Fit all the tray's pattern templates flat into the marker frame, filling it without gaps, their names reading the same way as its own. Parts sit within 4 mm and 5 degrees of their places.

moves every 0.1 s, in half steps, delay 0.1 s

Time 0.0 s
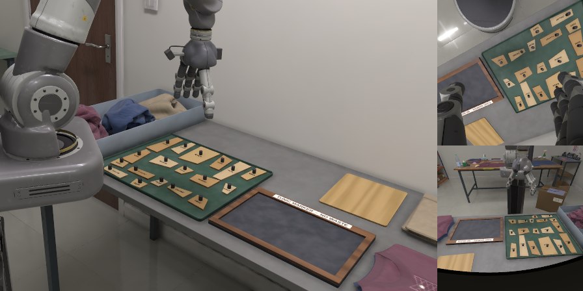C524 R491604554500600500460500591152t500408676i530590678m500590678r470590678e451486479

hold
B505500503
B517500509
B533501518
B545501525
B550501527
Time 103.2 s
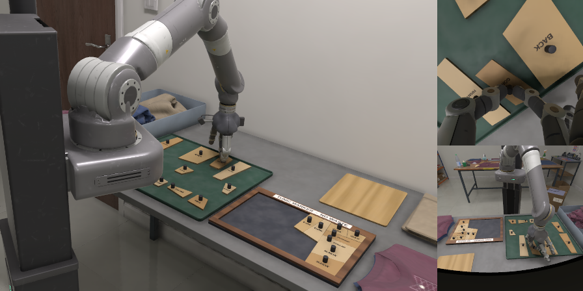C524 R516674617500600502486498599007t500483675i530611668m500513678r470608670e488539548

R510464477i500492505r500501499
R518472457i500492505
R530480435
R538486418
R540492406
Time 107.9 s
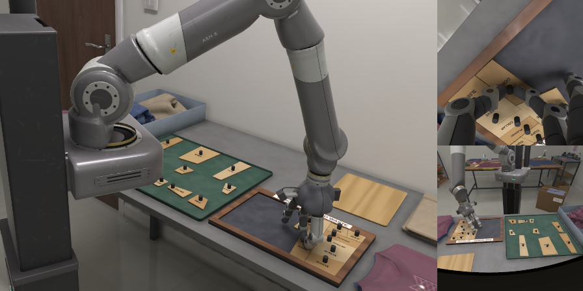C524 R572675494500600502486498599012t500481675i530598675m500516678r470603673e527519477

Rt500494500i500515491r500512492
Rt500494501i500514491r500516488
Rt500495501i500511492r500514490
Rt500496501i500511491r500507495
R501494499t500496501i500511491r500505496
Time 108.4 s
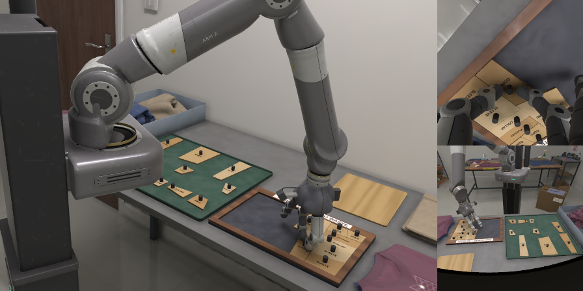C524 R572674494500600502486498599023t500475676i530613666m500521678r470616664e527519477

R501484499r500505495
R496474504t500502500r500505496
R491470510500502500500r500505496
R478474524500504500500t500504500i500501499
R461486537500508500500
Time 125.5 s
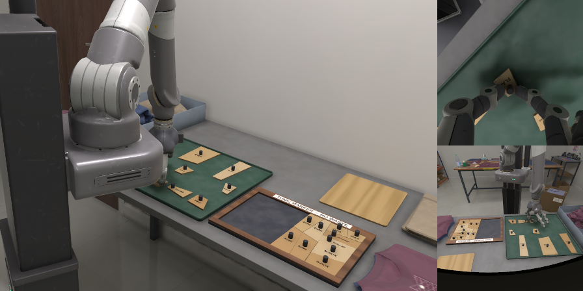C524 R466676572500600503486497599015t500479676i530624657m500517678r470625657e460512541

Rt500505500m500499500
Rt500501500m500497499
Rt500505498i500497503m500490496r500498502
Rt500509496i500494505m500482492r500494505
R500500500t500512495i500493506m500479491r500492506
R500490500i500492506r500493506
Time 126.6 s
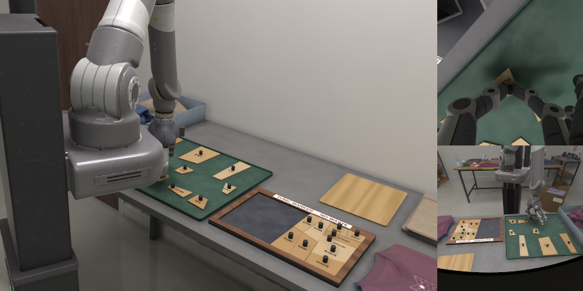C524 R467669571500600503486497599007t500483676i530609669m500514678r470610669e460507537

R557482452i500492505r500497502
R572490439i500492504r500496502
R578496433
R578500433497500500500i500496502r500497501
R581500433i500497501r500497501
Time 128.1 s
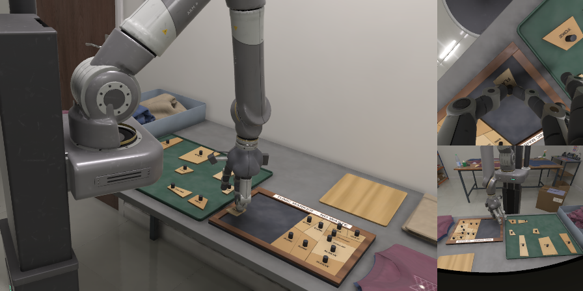C524 R529665519499600502486498599007t500483676i530594676m500514678r470594676e505502499

R578500436
R566502443
R552508455
R536518470499500499500
R521524484
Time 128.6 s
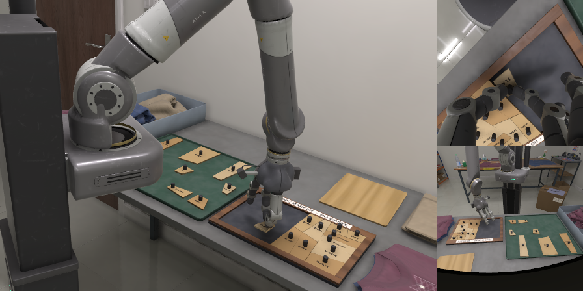C524 R548667503499600502486498599007t500483676i530594676m500514678r470594676e516507484

R510526493
R504520498
R500512500
R500502500
hold
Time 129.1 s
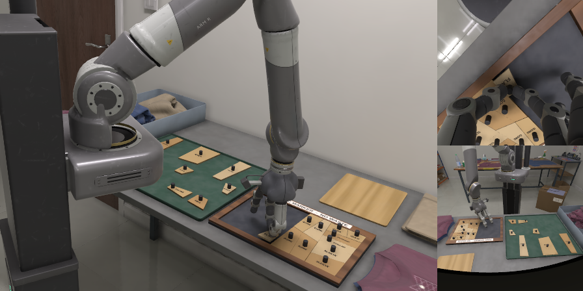C524 R549672502500600501486498599007t500483676i530594676m500514678r470594676e519510485

hold
R500508500
R501516501500498500500
R500514500
R500508497
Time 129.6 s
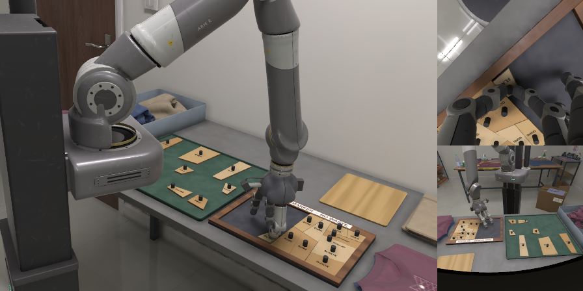C524 R549674502500600501485498599007t500483676i530594676m500514678r470594676e520512485

R500502494
R500500494
hold
R501500499
hold
hold
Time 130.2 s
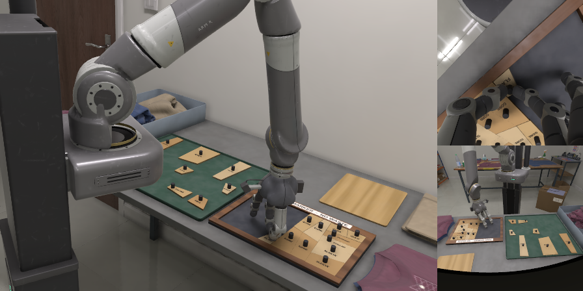C524 R549674501500600501485498599007t500483676i530594676m500514678r470594676e520512485

R500502500500500503500t500509496m500485494
Rt500503499m500495498
R500500500500500500500t500499500m500501500
Rt500498500m500502500
R499502501t500497500m500503500
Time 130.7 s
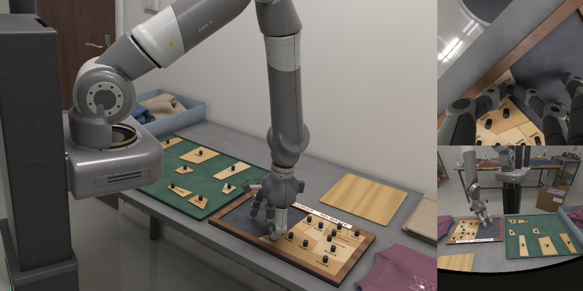C524 R549674501499600501485498599010t500482676i530594676m500516679r470594676e521512484

Rt500496500m500504500
Rt500493500i500514493m500505499r500514493
Rt500492501i500517491m500504500r500517491
Rt500493501i500517490r500521488
Rt500494501i500516489m500501500r500515490
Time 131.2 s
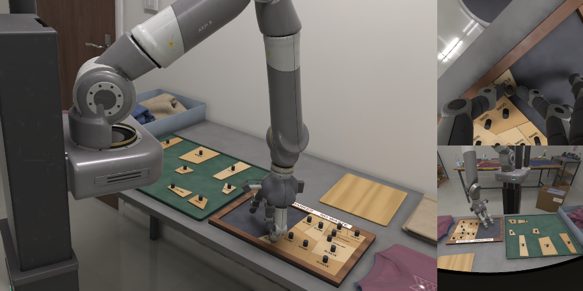C524 R549675501499600501485498599022t500476675i530610668m500521678r470611668e521512485

R500498500i500513490r500512491
R500490500i500510492r500508493
R500478500t500501500
R495470506t500503500r500503497
R488472516i500502499e476476511
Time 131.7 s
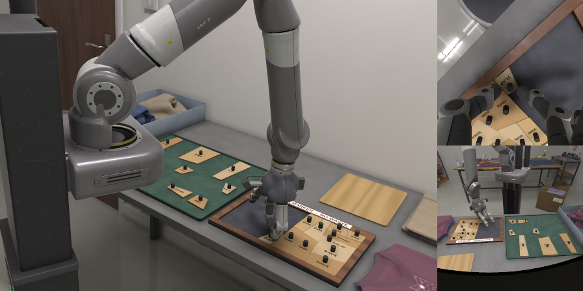C524 R549671501499600502485498599025t500473676i530623658m500521678r470623658e519510484

R476480535
R463490555t500502500
R452496573t500501500
R443500583
R440500586
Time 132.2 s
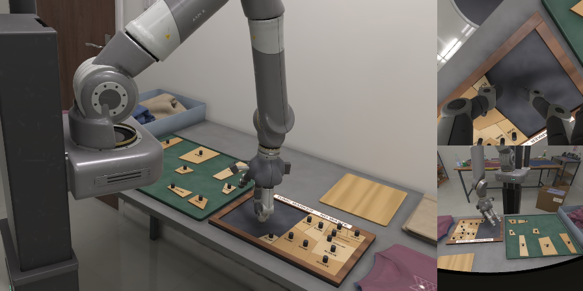C524 R540668515499600501485498599022t500476676i530625657m500521678r470624657e512506492

R440500589
R440500589
R440500589
R439500587
R440500586
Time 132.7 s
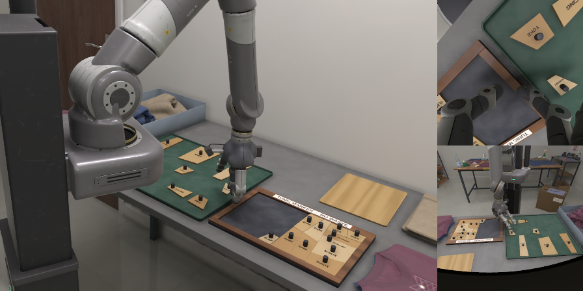C524 R521668542499600501485499599022t500476676i530625657m500521678r470624657e499506514

R440500586
R441500587503500500500
R441500587
R440500586e444512552
R439500587e443514551
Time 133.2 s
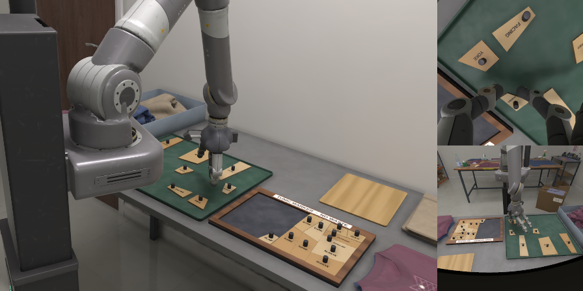C524 R504668566499600502486498599022t500476676i530625657m500521678r470624657e485509529

R440500589e449516543
R441500587e452518540
R441500585e453520539
R447504576e460524534
R457510564e469526531
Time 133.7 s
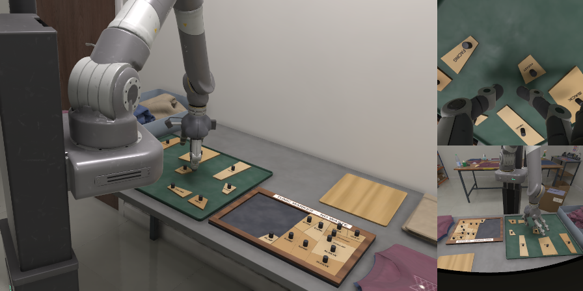C524 R489668588499600502485498599022t500476676i530625657m500521678r470624657e473513538

R471514544e481522523
R480512528e489516515
R491506513e496508507
Re500502500
R501500499
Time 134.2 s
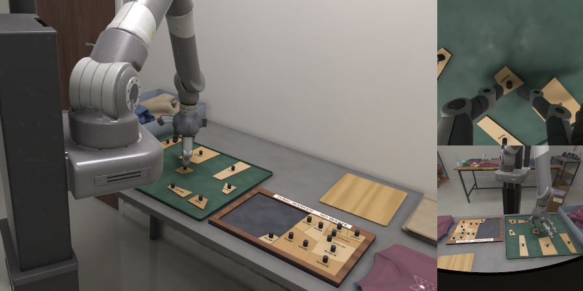C524 R483671597499600502485498599022t500476676i530625657m500521678r470624657e468518544

hold
hold
hold
R500514500
R500526500500502500500
R500526500
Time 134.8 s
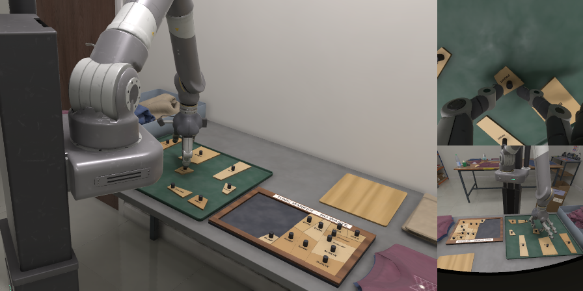C524 R483673597499600502486498599022t500476676i530625657m500521678r470624657e468520545

R500518500
hold
hold
hold
R500502500t500505500m500495500
hold
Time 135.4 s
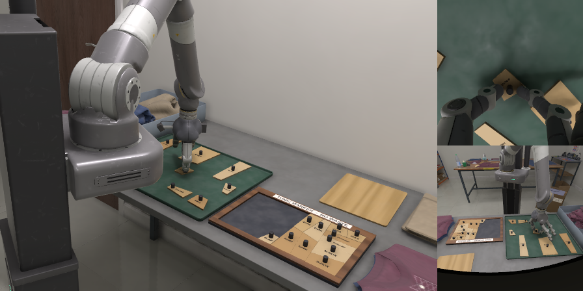C524 R483676597499600502486498599022t500476676i530625657m500521678r470624657e469522546

Rm500495500
Rt500505500m500495500
Rt500504500m500495500
Rt500504500m500499500
Rt500502499i500499501m500496498r500500501
Rt500506497i500496504m500488495r500497503
Rt500510496i500493506m500481492r500493506
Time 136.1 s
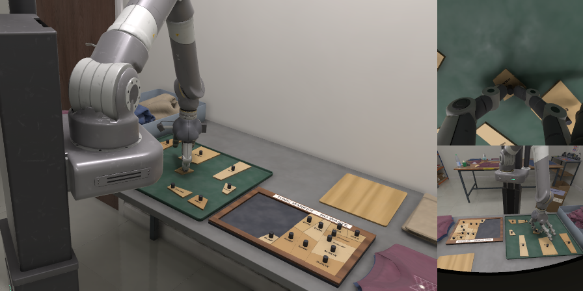C524 R483676597499600502486498599010t500483676i530625657m500516678r470625656e468522546

Rt500511496i500491507m500481492r500493506
R500496500t500511496i500490507r500492506
R500488500i500494505r500492506
R501476499i500498501r500492506
R503466494r500492505
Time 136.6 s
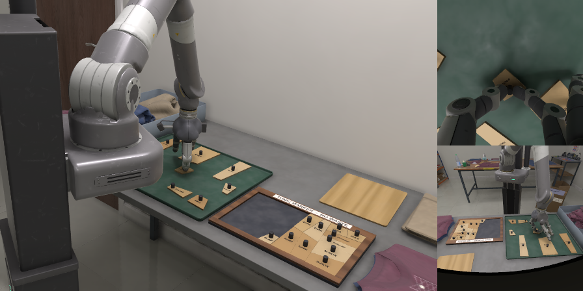C524 R483675597499600502486498599007t500483675i530608670m500514678r470615665e468521546

R509464484i500499501r500492505
R520468472i500495503r500492505
R533476452r500492505
R545484433i500497501r500492504
R553492419i500497501r500495502
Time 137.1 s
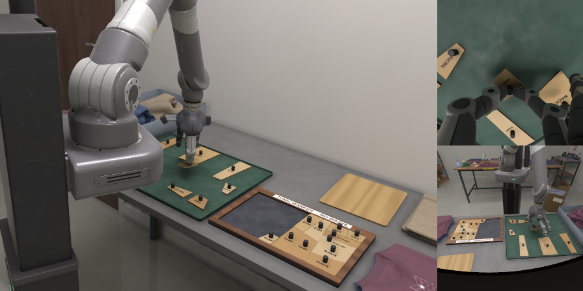C524 R487666590499600503486497599007t500483675i530605672m500514678r470603673e471513539

R556498416i500496502r500497501
R556500416i500494503r500497501
R555500417499500499500
R555500417
R556498416i500497501
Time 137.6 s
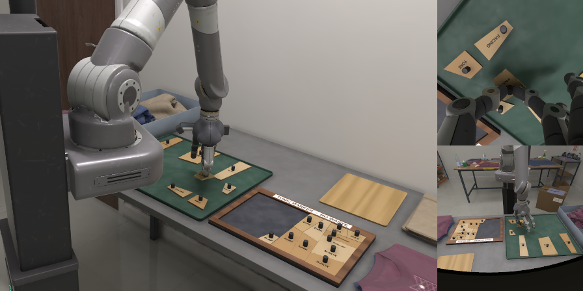C524 R503665568500600503486497599007t500483675i530598675m500514678r470596676e483507528

R556500416
R555500417
R555500417
R553500416497500500500
R556500416
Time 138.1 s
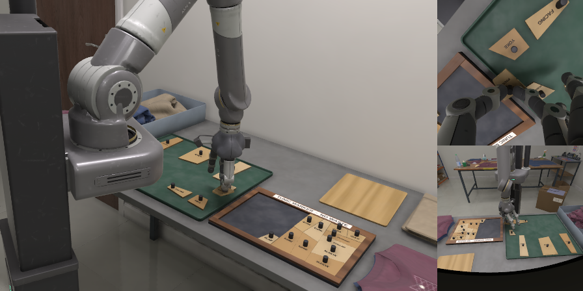C524 R518665544500600503486497599007t500483675i530595676m500514678r470595676e496504515

R556500416
R555500417
R555500417
R552500423
R545504433
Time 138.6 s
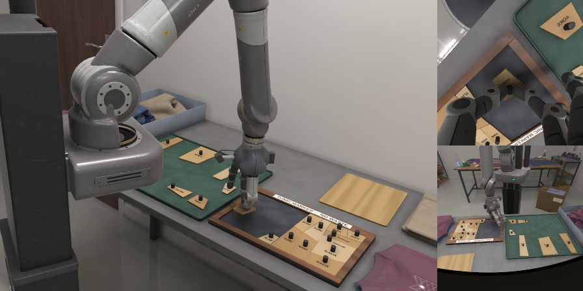C524 R535665519500600502486498599007t500483675i530595676m500514678r470595676e508504495

R533512449
R523520466
R512524481
R505524491
R501520496
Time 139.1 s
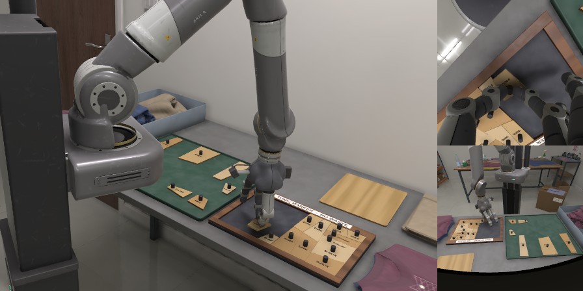C524 R542669509500600502486498599007t500483675i530595676m500514678r470595676e514507490

hold
hold
hold
hold
R500508500
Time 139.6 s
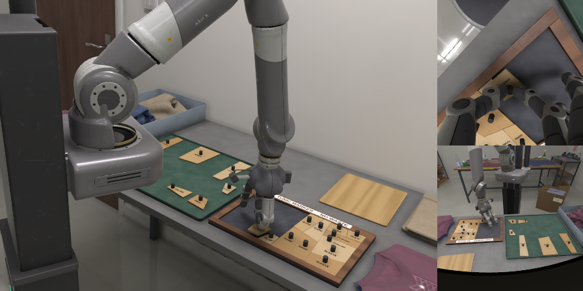C524 R542672508500600501486499599007t500483675i530595676m500514678r470595676e516509491

R500514500
R500514500
R501508499501500501500
R501504496
R500500494
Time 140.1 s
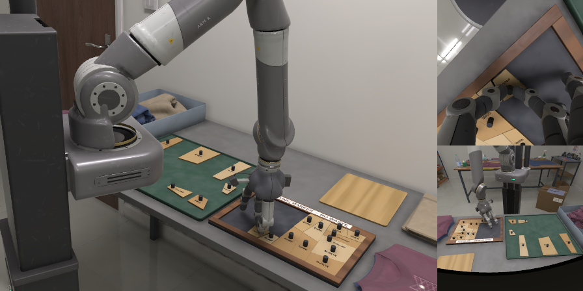C524 R542675508499600502486498599007t500483675i530595676m500514678r470595676e517511491

R498500496
hold
hold
Rt500506498m500491497
Rt500501500m500499500
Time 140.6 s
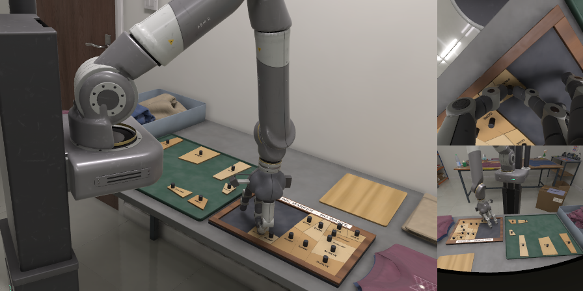C524 R542675507499600502486498599007t500483675i530595676m500514678r470595676e518511490

Rt500498500m500501500
Rt500497500m500502500
Rt500496500m500503500
Rt500495500i500508496m500505500r500508496
Rt500494500i500519490m500505500r500516491
Rt500494500i500520488r500517490
Rt500495501i500515489r500516490
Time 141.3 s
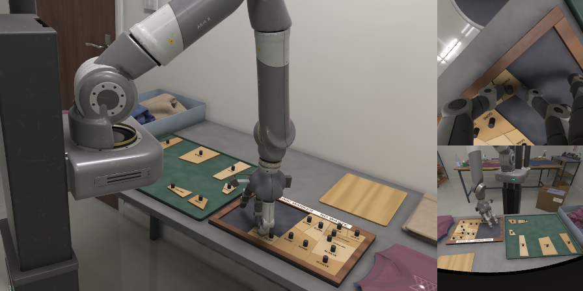C524 R542675507499600502486498599021t500477675i530613667m500521678r470608669e518511490

Rt500496501i500506495r500512491
R500494500i500507495r500510492
R500484500r500507494
R497474503500498500500t500501500r500505496
R490470507500496500500t500503500i500507494
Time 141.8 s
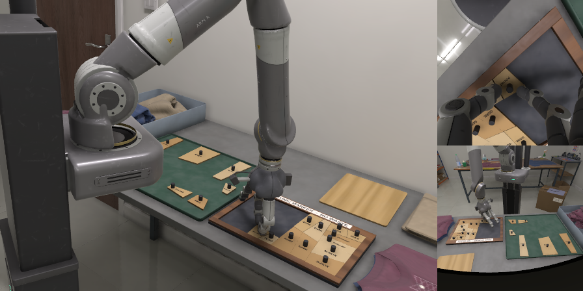C524 R542671508499600502486498599025t500473676i530619662m500521678r470623658e516508489

R477474519500490500500
R459486536500482500500
R441494549500478500500
R433498558500478500500
R428500561500478500500
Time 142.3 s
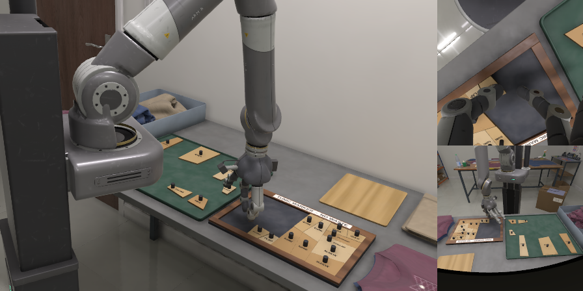C524 R529667518499600502470498595022t500476676i530625657m500521678r470625657e508504497

R426500563500476500500
R426500563500476500500
R426500563500478500500
R428500561500478500500
R426500560501478501500e453498552
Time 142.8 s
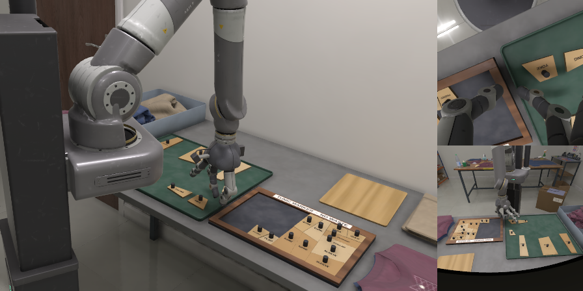C524 R511668534499600501452498588022t500476676i530625657m500521678r470625657e498503510

R426500560501478501500e451500547
R426500563500476500500
R426500563500476500500
R428500561501478501500
R432502559501478501500
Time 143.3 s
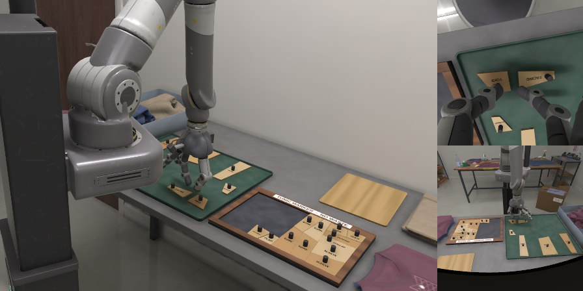C524 R490668551499600501433498575022t500476676i530625657m500521678r470625657e484503523

R437508554501478501500
R448514542500480500500
R466514528500482500500
R484510515501488501500
R496504504
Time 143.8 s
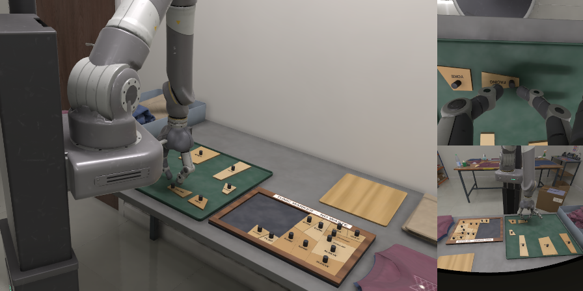C524 R476670562498600501421498561022t500476676i530625657m500522678r470625657e474507532

R500500500
hold
hold
R500514500
R497526500
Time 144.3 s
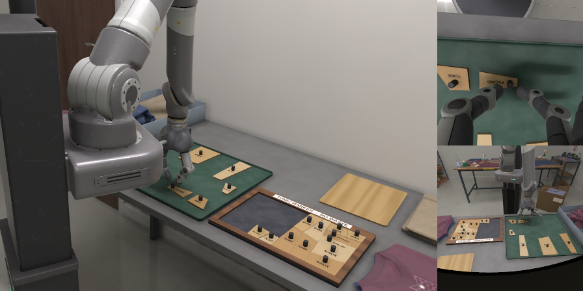C524 R476671563498600502420497560022t500476676i530625657m500522678r470625657e474507532

R497526500
R500516500
R501508499
hold
hold
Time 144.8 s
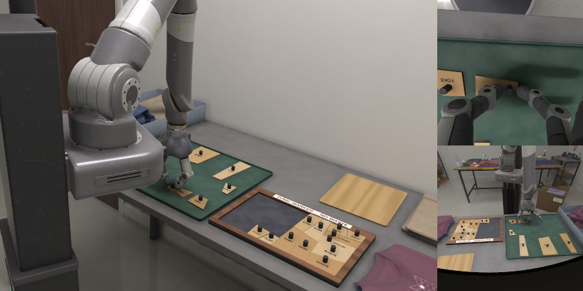C524 R476676562498600502420497560021t500477676i530625657m500522678r470625657e475511536

Rt500504500m500495500
Rt500505500m500494500
R500502500
Rt500505500m500494500
Rt500505500m500494500
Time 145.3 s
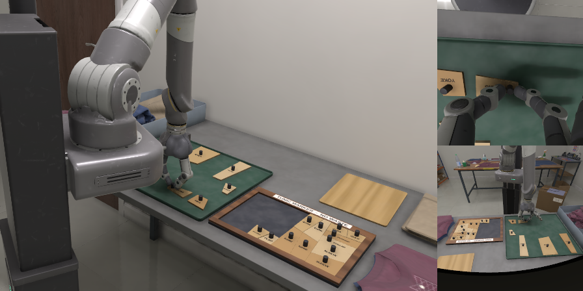C524 R476676562498600501420498560011t500481676i530625657m500516679r470625657e474511536

Rt500499500m500498499
Rt500504498i500499501m500492496r500498502
Rt500508496i500495504m500485493r500494505
R500500500t500512495i500491508m500481491r500493506
R500492500r500492506
R500482500i500492506m500482492r500492506
